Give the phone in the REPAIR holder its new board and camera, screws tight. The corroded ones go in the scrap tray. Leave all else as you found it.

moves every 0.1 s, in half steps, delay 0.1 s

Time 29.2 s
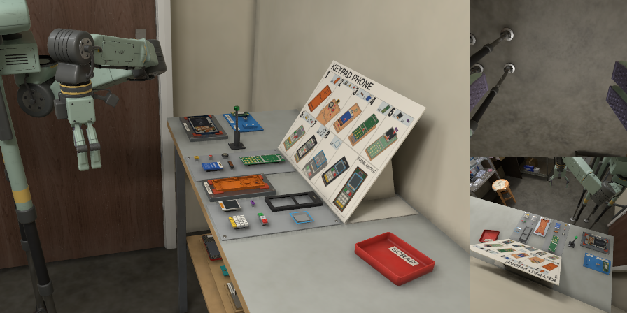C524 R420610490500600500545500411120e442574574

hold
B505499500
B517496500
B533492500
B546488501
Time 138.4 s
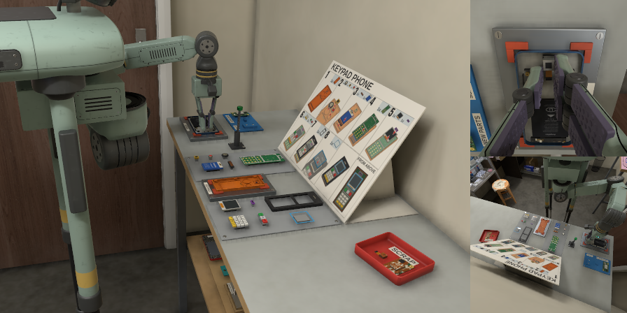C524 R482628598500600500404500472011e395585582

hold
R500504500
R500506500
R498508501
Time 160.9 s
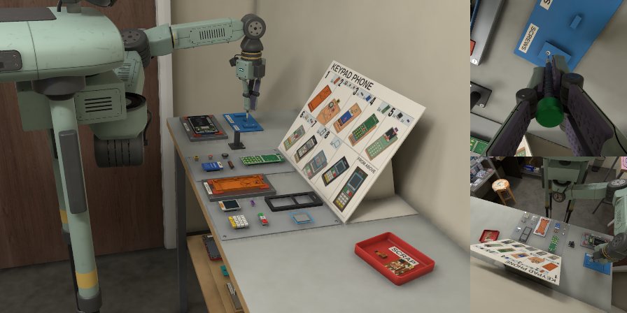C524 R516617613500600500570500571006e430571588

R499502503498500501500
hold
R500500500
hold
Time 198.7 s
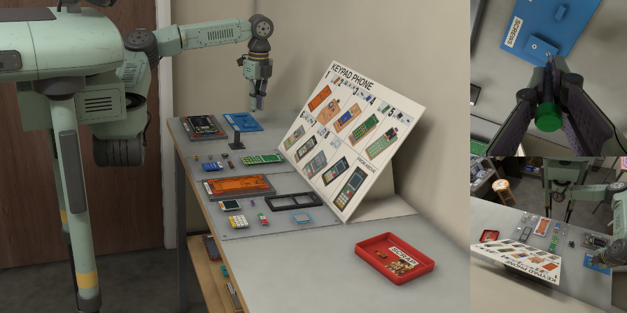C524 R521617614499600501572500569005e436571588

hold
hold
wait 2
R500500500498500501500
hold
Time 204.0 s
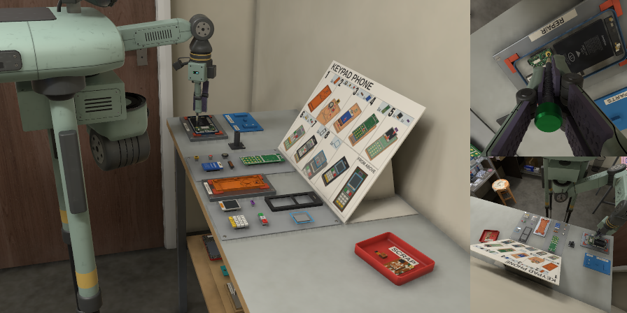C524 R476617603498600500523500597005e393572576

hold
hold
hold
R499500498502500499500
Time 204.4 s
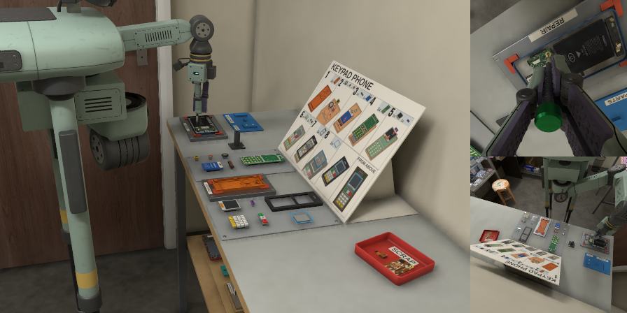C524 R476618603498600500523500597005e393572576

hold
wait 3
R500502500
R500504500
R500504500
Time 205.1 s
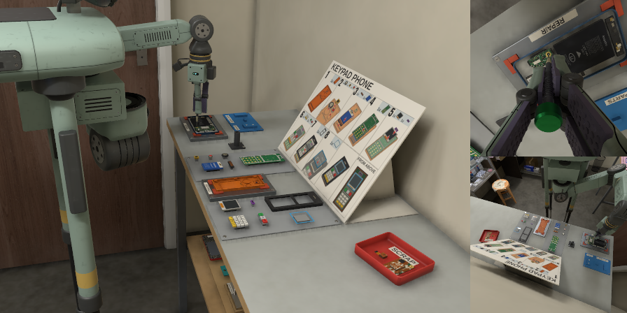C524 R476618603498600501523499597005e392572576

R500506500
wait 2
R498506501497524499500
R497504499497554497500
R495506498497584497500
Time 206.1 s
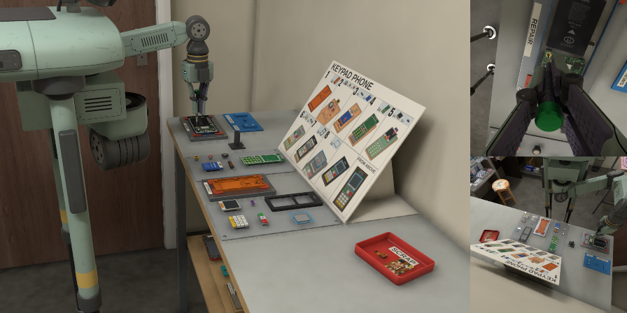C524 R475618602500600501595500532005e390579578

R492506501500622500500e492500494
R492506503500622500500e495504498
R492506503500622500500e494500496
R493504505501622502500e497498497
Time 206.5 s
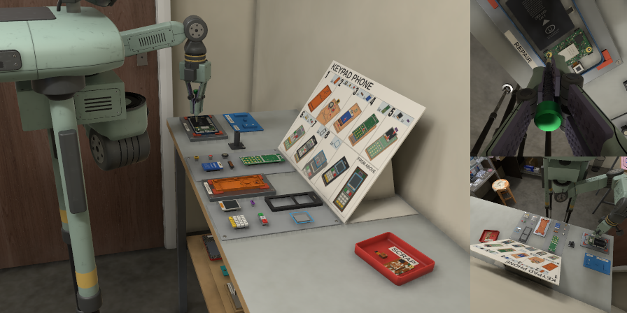C524 R473618602501600500584500446005e389579577

R496504506501622502500e498502501
R496504508501622502500e501504502
R496504508498622501500e501508504
R499504509500622500500e502498499
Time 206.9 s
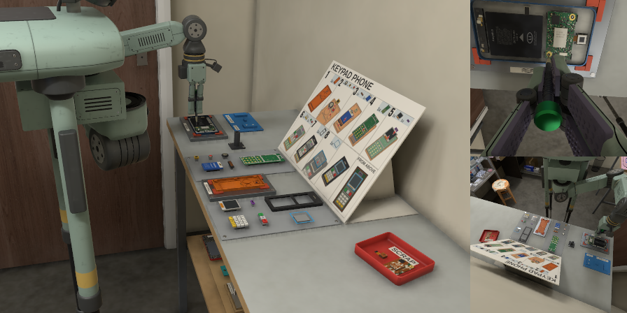C524 R472618603500600500511500401005e389580577

R501504508500620500500e503502503
R503504508501624502500e505498502
R505504507501624502500e506504506
R506504506500620500500e505496502
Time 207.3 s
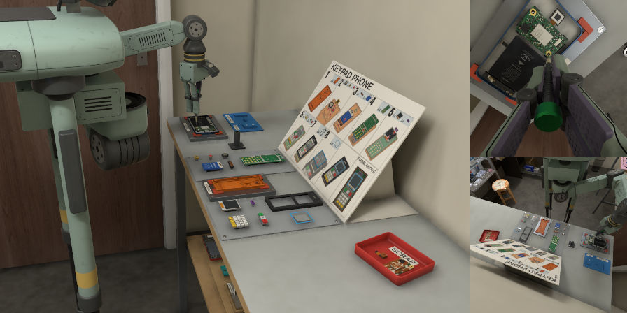C524 R473618605500600500431500428005e390579577

R508504504500624500500e506504506
R509504501500624500500e505498502
R509504501500622500500e506504504
R508504499500622500500e504496501
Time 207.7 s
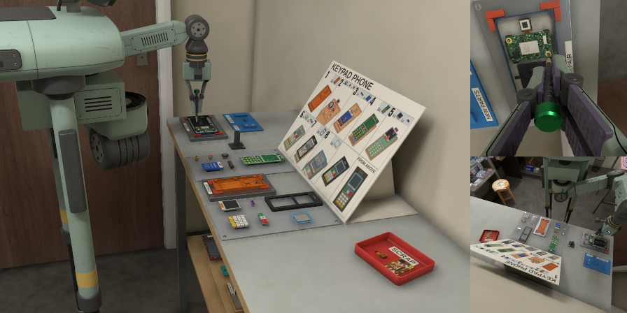C524 R474618605500600500400500509005e391579578

R508504497500618500500e504508505
R505504496500596500500e503520509
R503504497500568500500
R502498499500514500500
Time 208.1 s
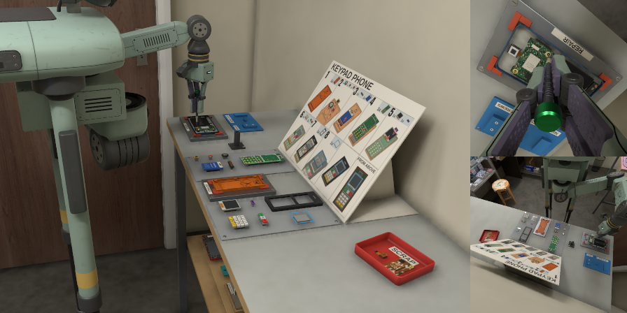C524 R476618605500600500430499571005e392581580

R499494503500462500500
R495494504499418498500
R493496505499394498500e490458478
R492498503500382500500e491464480
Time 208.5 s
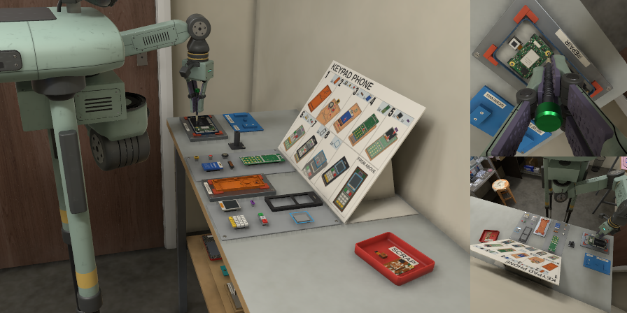C524 R475617605500600500404500529005e391576577

R492500501500380500500e491472482
R493500498500382500500e493494492
R492500496500380500500e494498494
R494500496500380500500e492502496
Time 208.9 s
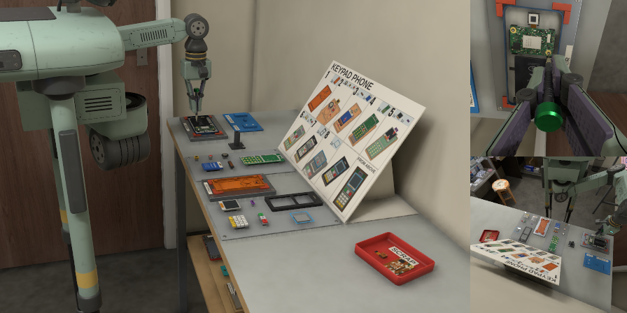C524 R473617605500600500417500444005e390573575

R494500494500378500500e492502496
R495500493500378500500e494498496
R499500492500382500500e497502499
R501500491500378500500e499496496
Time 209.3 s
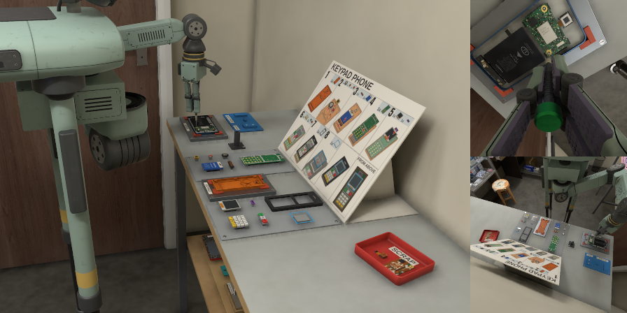C524 R472617604500600500492500400005e389573574

R502500493500380500500e500500500
R502498493500378500500e501500502
R504500494500380500500e503498501
R506500494500378500500e504504505
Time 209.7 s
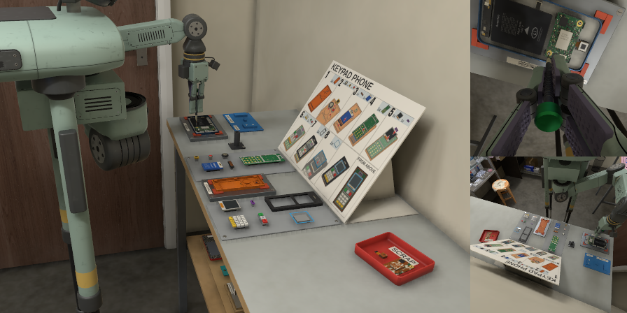C524 R473617602500600500572500431005e389573574

R509500495500380500500e506502504
R508500497500380500500e505498502
R508500499500378500500e506500504
R507500502500378500500e507494502
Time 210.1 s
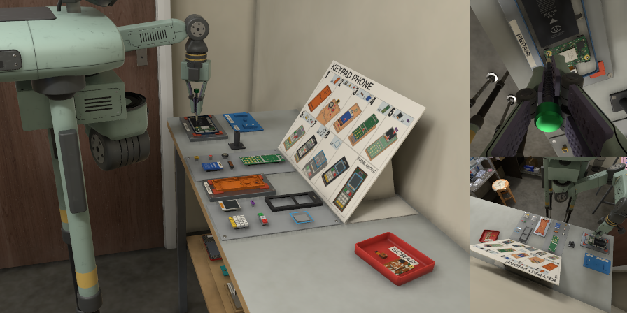C524 R475617602500600500599500513005e390573575

R508500504500380500500e508500504
R506500504500378500500e506502504
R506500506500386500500e506502504
R504500505500402500500e505498502
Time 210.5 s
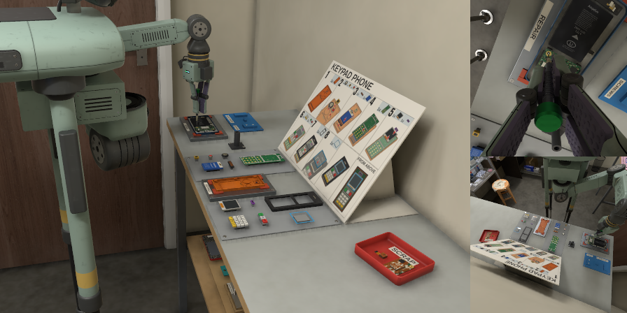C524 R476617603500600500554500584005e391573575

R501502504500430500500e501502502
R501502502500462500500
R501502502500488500500
R500502500500498500500
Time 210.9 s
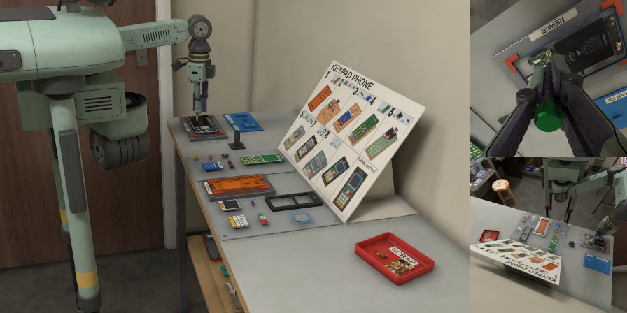C524 R476617603500600500524500597005e392573576

hold
hold
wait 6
R499500503
R499500503498500501500
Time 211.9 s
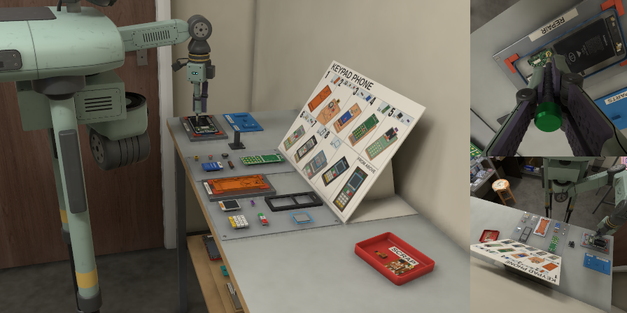C524 R476617603500600500523500597005e392573576

hold
hold
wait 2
R500500500499500498500
R500500500501500497500
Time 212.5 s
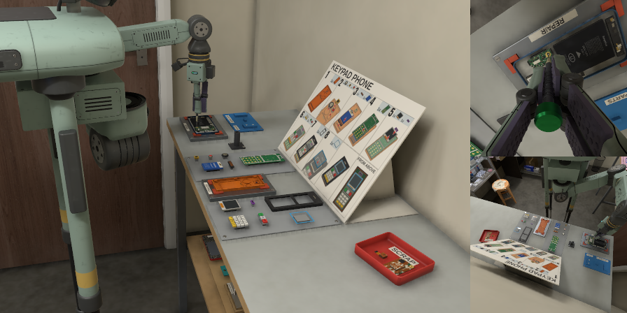C524 R476618603500600499523501597005e392573576

R497500499
hold
hold
hold
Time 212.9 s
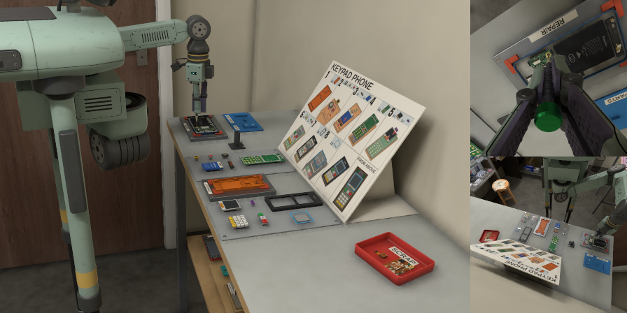C524 R476618603501600500523500597005e391573575

R500502500
R500504500500504500500
R501504497501524502500
R501504497501550502500
R499504496501582502500
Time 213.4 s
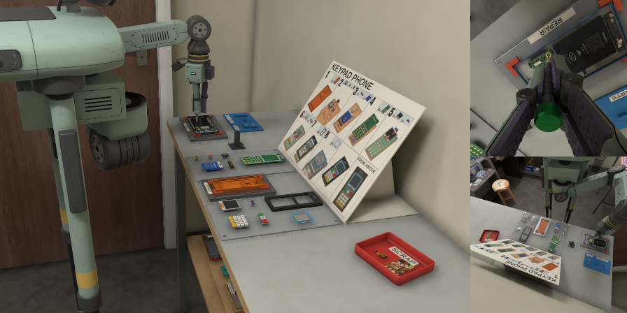C524 R476618603500600500541500591005e391575577

R496504495500608500500e495530510
R494504496500620500500e493522505
R493504498500622500500e491512499
R493504498498620501500e494510500
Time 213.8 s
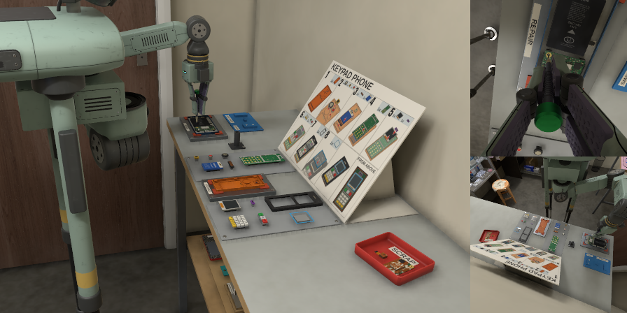C524 R475618602500600501594500533005e391579578

R492504501498624501500e492498494
R492504503500620500500e492502496
R492504503500622500500e492502496
R493504505500622500500e494498496
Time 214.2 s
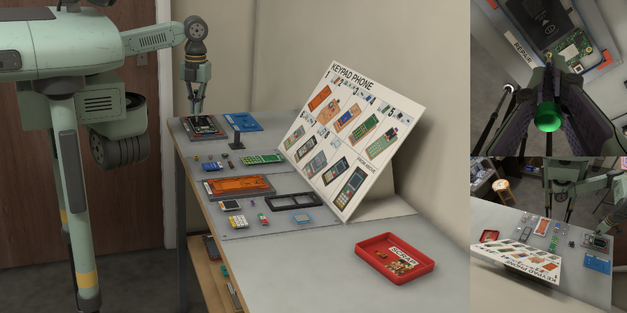C524 R473618602500600501584500446005e389579577

R496504506498620501500e497500499
R496504508499620503500e501504502
R498504507501622502500e501506502
R498504507500620500500e499498498
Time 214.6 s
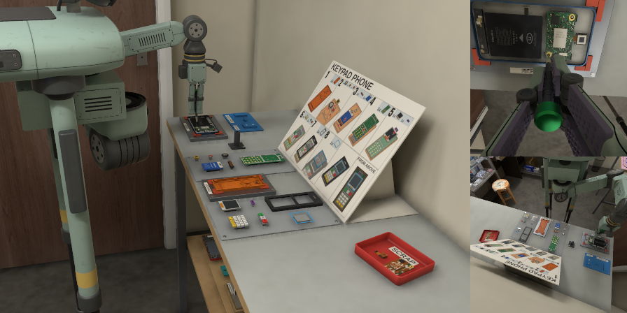C524 R473618603500600500512500401005e389579577

R501504508500622500500e501502502
R503504508500624500500e503496501
R505504507500622500500e506502504
R505504507500620500500e505498502
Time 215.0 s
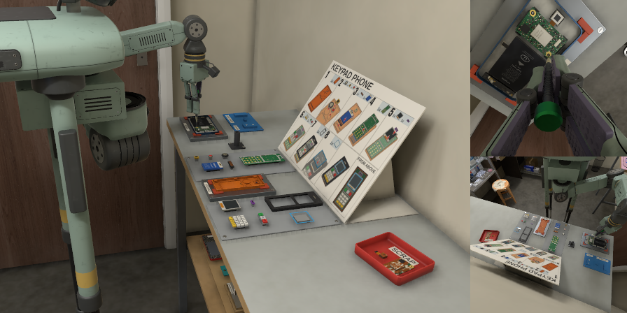C524 R473618605500600500430500429005e390579577

R506504504500622500500e506508506
R507504502502620499500e505500502
R507504502500620500500e506506506
R506504500500620500500e505498502
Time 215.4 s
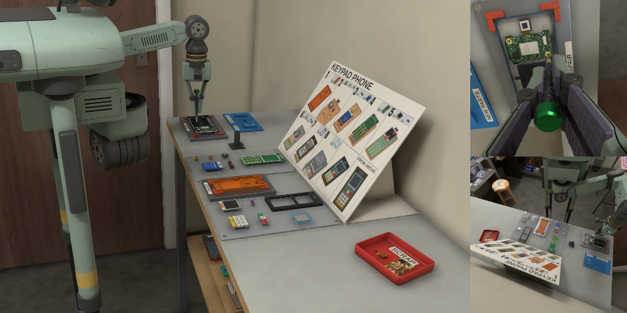C524 R474618605500600500400500509005e391579578

R506504498500618500500e504508505
R506504498500596500500
R504504499500566500500
R500498500500514500500
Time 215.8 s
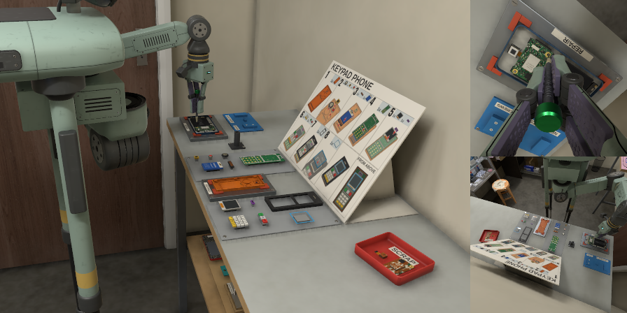C524 R476618605500600500430500571005e393582580

R499494503500464500500
R495494504500420500500e494464483
R493496505500394500500
R492498501501382497500e489470481
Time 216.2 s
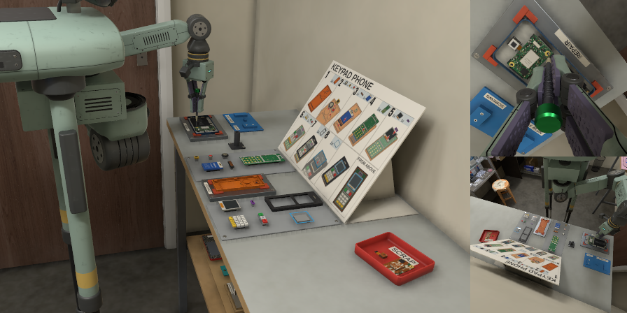C524 R475617605499600500404499529005e392576577

R494500500501380497500e490474482
R493500498500380500500e493490492
R493500498500378500500e496496495
R494500496500378500500e494502496
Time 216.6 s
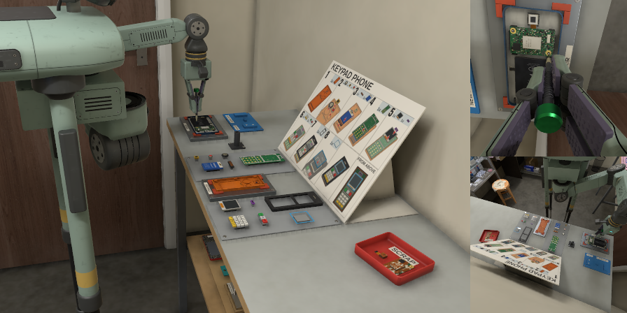C524 R473617605500600500417500444005e390573575

R494498494500378500500e495504498
R495500493500380500500e494498496
R498500494500382500500e496502499
R499500492500380500500e497498497
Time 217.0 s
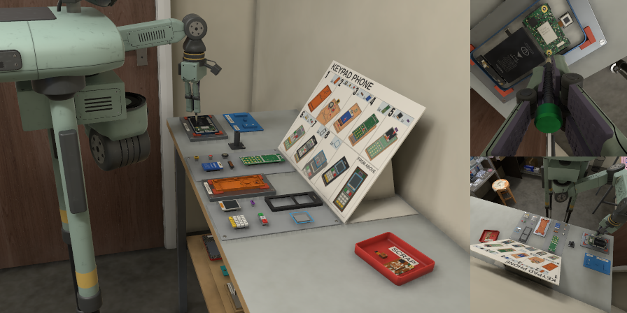C524 R472617604500600500492500400005e389573574

R502500493500380500500e500500500
R504500492500378500500e500500500
R506500494500382500500e502496499
R506500494500380500500e503500501
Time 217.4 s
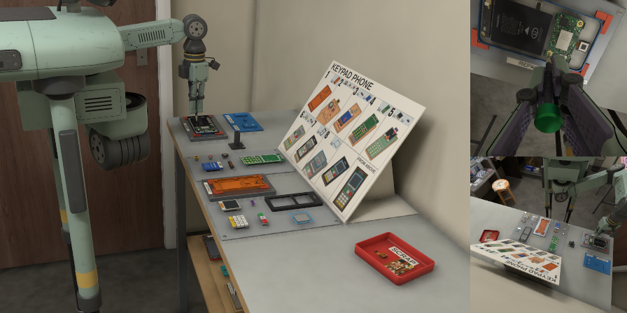C524 R473617602500600500571500430005e389573574

R507500495500378500500e503502503
R506500498500378500500e504504505
R506500500500380500500e506504506
R507500502500380500500e505496502
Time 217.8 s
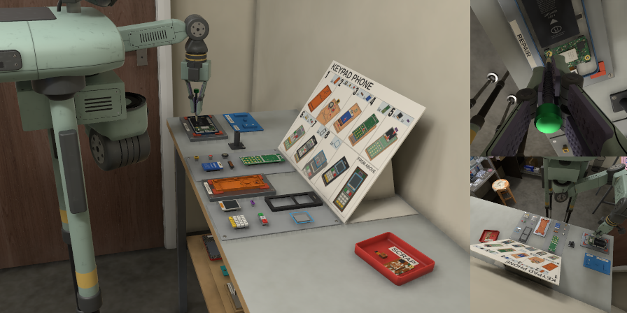C524 R474617602500600500599500512005e390573575

R508500504500384500500e506502506
R505500502500404500500e506502504
R503502503500430500500
R503502501500460500500
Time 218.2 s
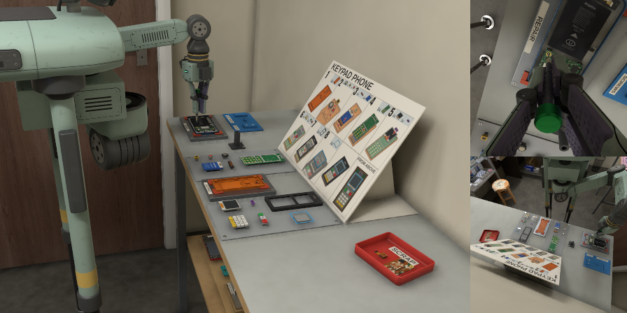C524 R475617602500600500568500573005e391572575

hold
R500502500
hold
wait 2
R500500500501500502500
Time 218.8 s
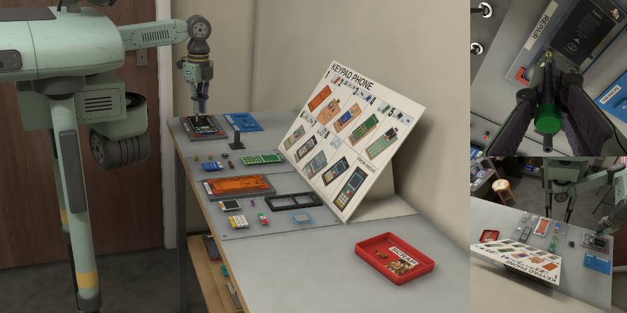C524 R476618602500600500564500577005e391572575

hold
hold
R501500497502500499500
hold
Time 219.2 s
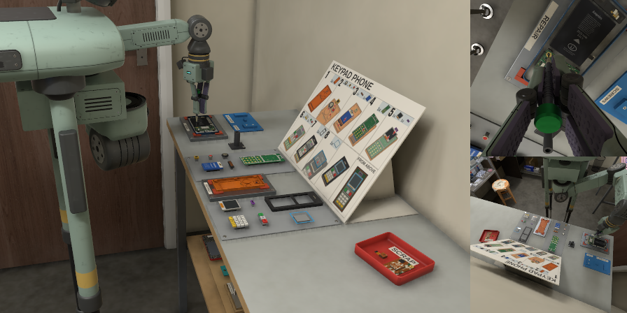C524 R476618602499600501564500577005e391571575

hold
hold
R500504500
R500506500500504500500
R498504501500524500500
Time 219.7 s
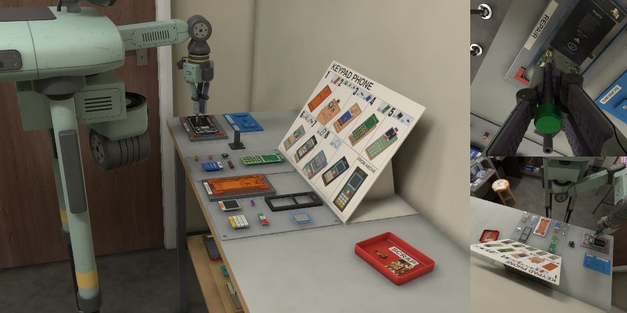C524 R476618602499600501564500577005e391572575

R496506499497550499500
R495506498498584501500
R493506498500608500500
R493506498500618500500e496526508
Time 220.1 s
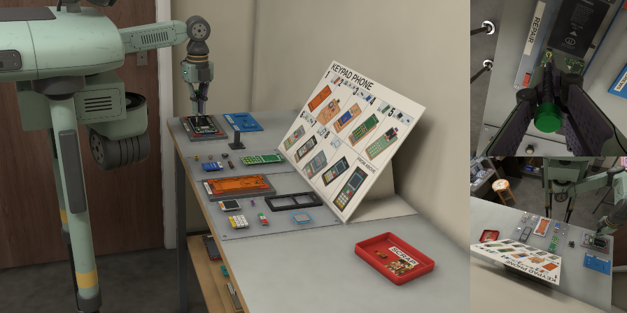C524 R475618602500600501591500540005e390578577

R492506501498620501500e494510500
R492506503498622501500e495502498
R492506503500622500500e494498496
R493506505501622502500e496504499
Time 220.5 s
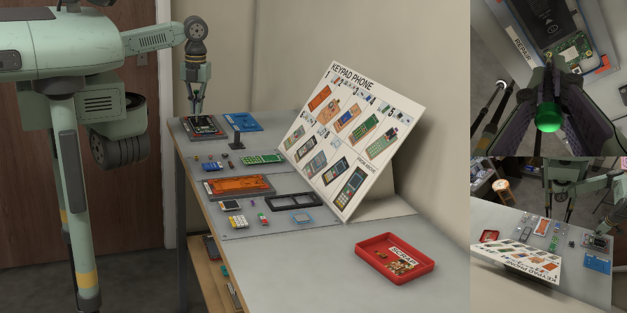C524 R473618602500600500584500446005e389579577

R494506506501624502500e497498497
R496506508498620501500e500502500
R497506510498622501500e499498498
R499506509501624502500e502510506
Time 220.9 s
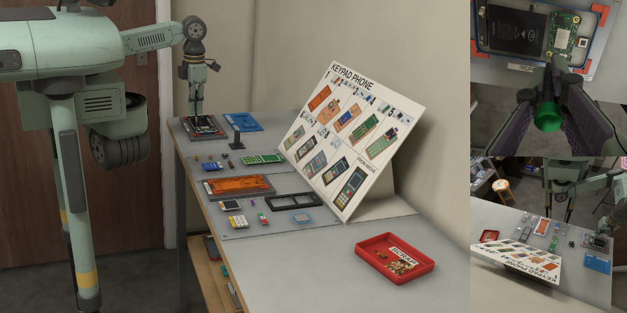C524 R472618603500600500522500402005e389579576

R501506508501620502500e503502503
R503504508500622500500e504506505
R505506507500620500500e503502503
R506504506500620500500e505496502
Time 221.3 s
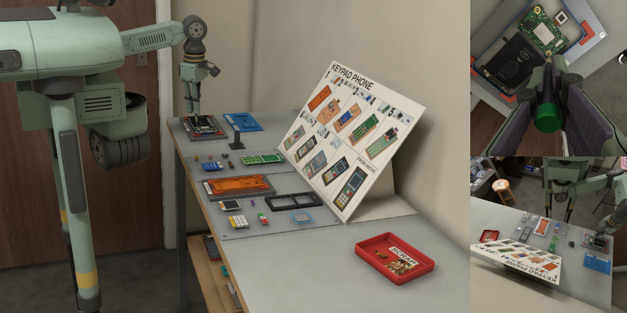C524 R473618605500600500438500421005e390580577

R508504506500624500500e507494502
R508504504500620500500e508500504
R509504501500622500500e506502504
R508504499500624500500e506502504
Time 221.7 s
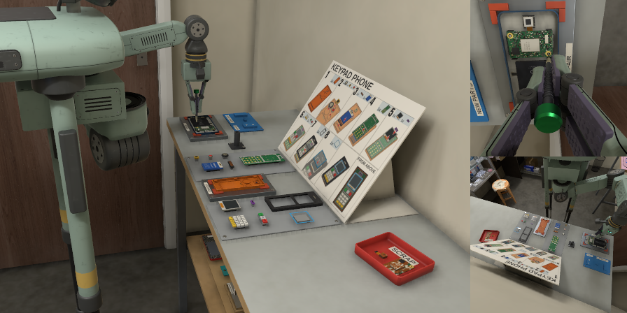C524 R474618606500600500400500498005e391579578

R508504497500620500500e503502503
R505504496500598500500e502510506
R503504497500568500500
R500500500500514500500
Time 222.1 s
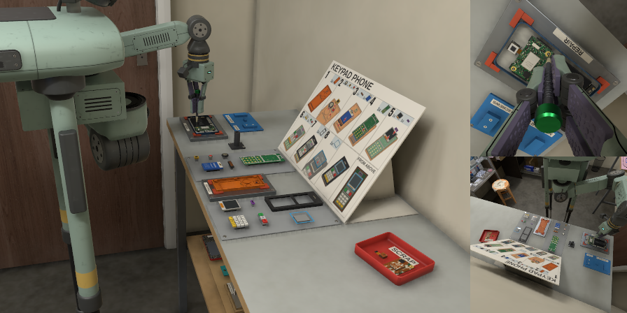C524 R476618605500600500426500568005e392580579

R499494503500464500500
R495494504500420500500
R493496505502394499500
R492498503502384499500
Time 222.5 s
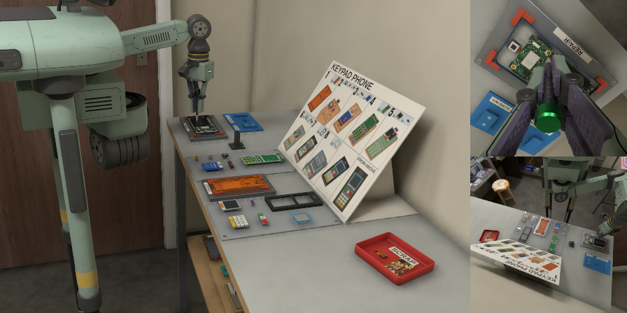C524 R475617606500600500408500538005e391575577

R492500501500382500500e492486488
R491500499499380498500e493496492
R492500496500380500500e493506498
R492498494500380500500e494498496
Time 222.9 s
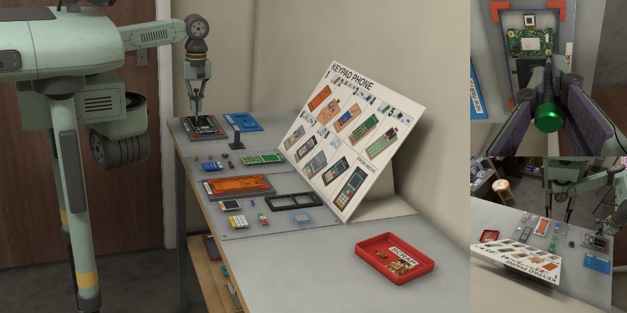C524 R473617606500600500411500454005e390573575

R494500494500380500500e492502496
R495500493500380500500e495502498
R499500492500378500500e497500497
R501500491500380500500e497502499
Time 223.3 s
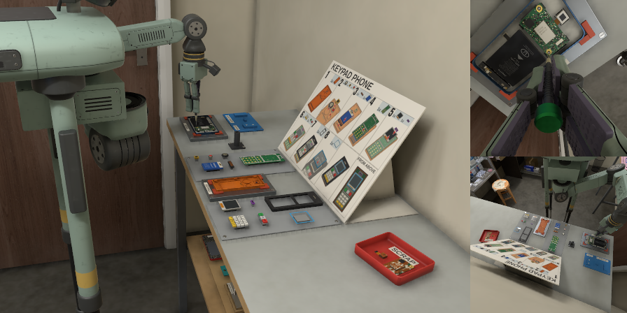C524 R472617604500600500480500402005e389573574

R501500491500380500500e499494496
R504500492500378500500e500500500
R504500492500380500500e503498501
R506500494500380500500e503500503
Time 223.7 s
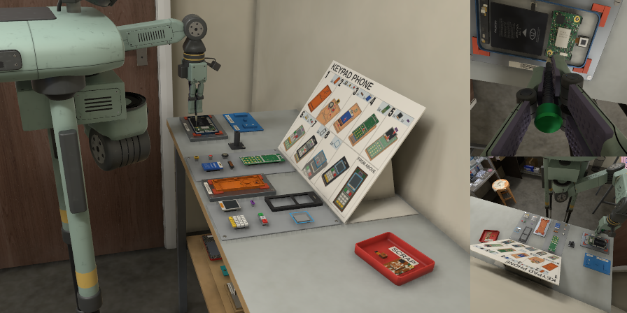C524 R473617602500600500564500423005e389573574

R507500495500380500500e503500503
R508500497500378500500e506502504
R508500499500378500500e506504506
R509500501500380500500e508496504
